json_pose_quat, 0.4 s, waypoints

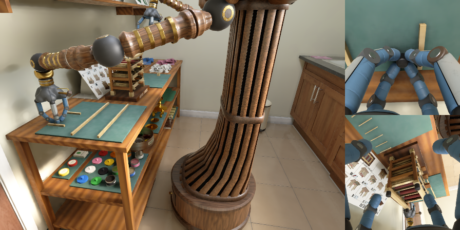R 516 -458 1178, 12 23 -97, -28 94 19, 140, tips 0 -80 179, 79 0 179, 0 79 179, -79 0 179. L 853 298 831, 1 0 -100, -64 77 0, 20, tips 0 20 179, 19 0 181, 0 -20 179, -19 0 181. Base. Camera 165 1143 1302, 10 -89 -44, -99 -11 0
{"right": {"position": [0.516, -0.458, 1.178], "rotation": [0.074, -0.136, 0.982, 0.107], "gripper": 0.140, "thumb": [0.000, -0.080, 0.179], "index": [0.079, 0.000, 0.179], "middle": [0.000, 0.079, 0.179], "ring": [-0.079, 0.000, 0.179]}, "left": {"position": [0.853, 0.298, 0.831], "rotation": [0.003, -0.339, 0.941, 0.000], "gripper": 0.020, "thumb": [0.000, 0.020, 0.179], "index": [0.019, 0.000, 0.181], "middle": [0.000, -0.020, 0.179], "ring": [-0.019, 0.000, 0.181]}, "base": [0.000, 0.000, 0.000]}

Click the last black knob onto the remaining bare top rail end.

{"right": {"position": [0.517, -0.458, 1.178], "middle": [0.000, 0.080, 0.179]}, "left": {"position": [0.853, 0.298, 0.829], "gripper": 0.001, "thumb": [0.000, 0.001, 0.168], "index": [-0.007, 0.000, 0.162], "middle": [0.000, 0.006, 0.162], "ring": [0.008, 0.000, 0.162]}}
